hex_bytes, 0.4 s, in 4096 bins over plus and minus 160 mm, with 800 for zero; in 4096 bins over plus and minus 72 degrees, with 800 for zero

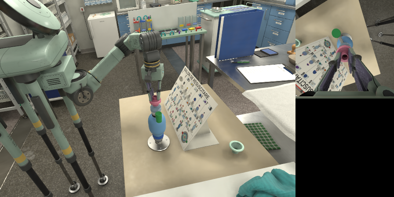R -12 460 686, 0 100 0, -96 0 27, 20. Base. Camera 767, -5 57 82, 100 10 0

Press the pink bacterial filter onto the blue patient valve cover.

804801892800800800E79800800800
